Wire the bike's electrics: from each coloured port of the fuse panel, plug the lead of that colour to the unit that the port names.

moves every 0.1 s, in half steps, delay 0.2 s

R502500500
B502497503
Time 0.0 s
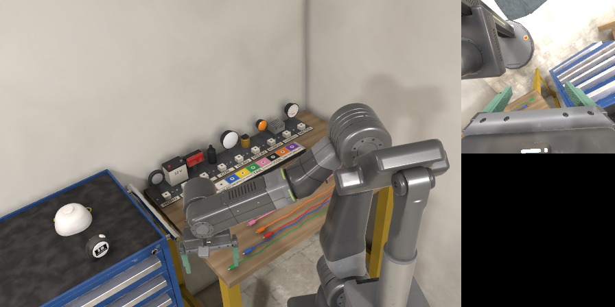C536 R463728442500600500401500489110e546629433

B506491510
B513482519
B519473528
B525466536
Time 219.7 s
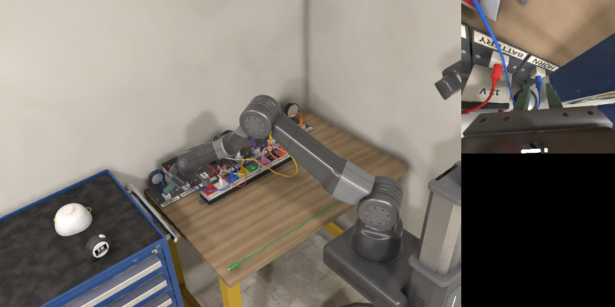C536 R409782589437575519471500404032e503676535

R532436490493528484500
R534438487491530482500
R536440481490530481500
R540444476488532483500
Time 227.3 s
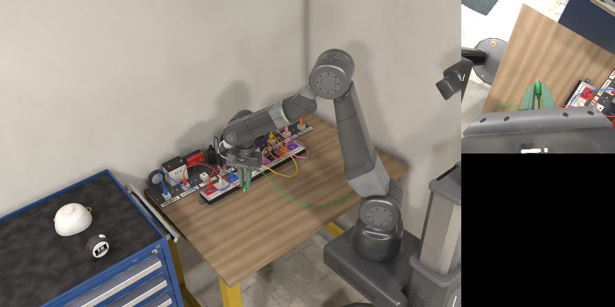C536 R486753553498600494406500535013e547637515

R518494605529478493500
R519494606531476494500
R519496606531476494500
R518498605531478494500
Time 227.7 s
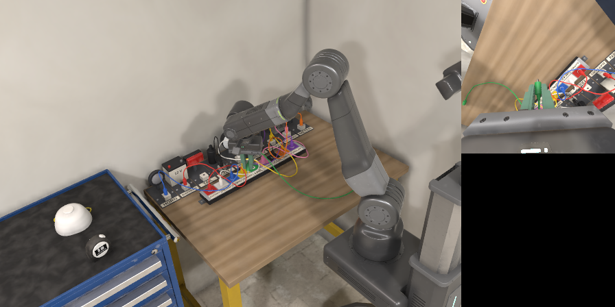C536 R489752577502599516402499518013e545639520

R516506606531478497500
R516518604530476498500
R514538597530476498500
R509554587530478501500
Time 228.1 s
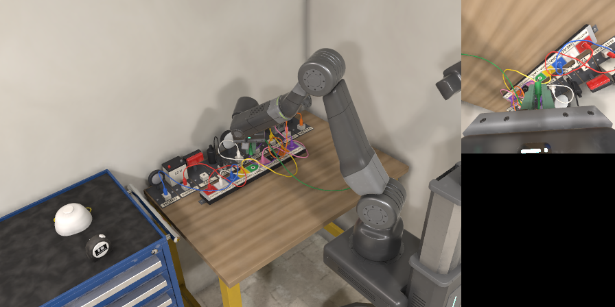C536 R492753600501593537400500501013e543642527

R505558563526482503500
R503556541520484504500
R502554533519486502500
R500554526516486503500
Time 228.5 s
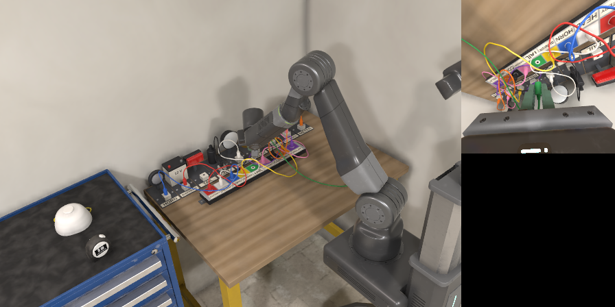C536 R493765615493584554401500488013e538648538

R499552517513486503500
R501548511513488503500
R501546508512488504500
R499542507510490503500
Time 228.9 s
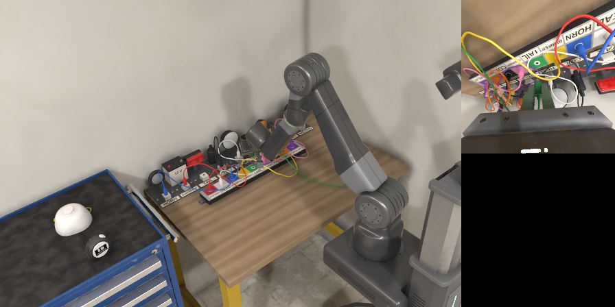C536 R493776620487577563402501478013e537655550

R501532506506494502500
R500518503
hold
hold
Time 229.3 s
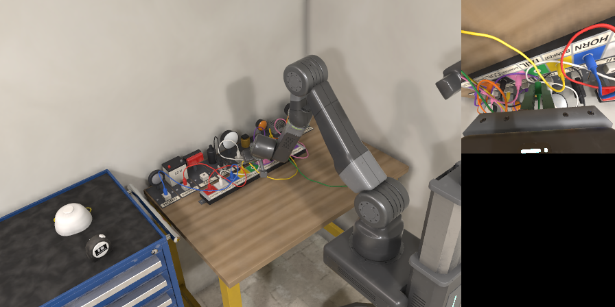C536 R492783621482573566404500474013e537660557

hold
hold
R500500500
hold
R500500497
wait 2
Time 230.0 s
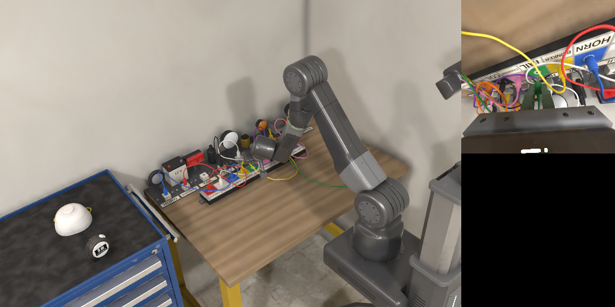C536 R492783622482573566404500474013e537660557

hold
R502508501
R502516501
R500518500
R501514498
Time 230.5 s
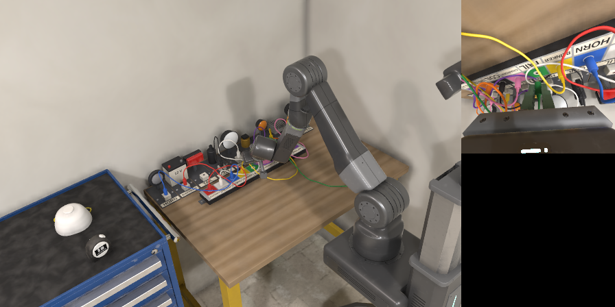C536 R492785622482573566404500474013e536661559

R501516498
R501522498
R501524498
R501528498
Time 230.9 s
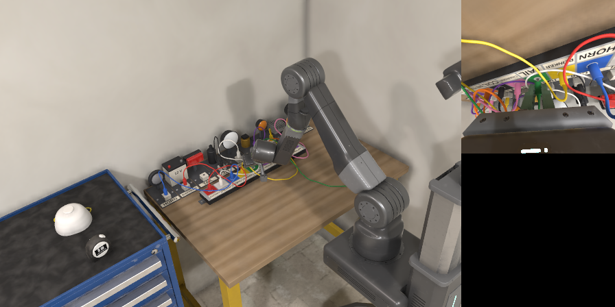C536 R492788622482573566403500474013e535664561

R501528498
R500524500
R500516500
R500506500
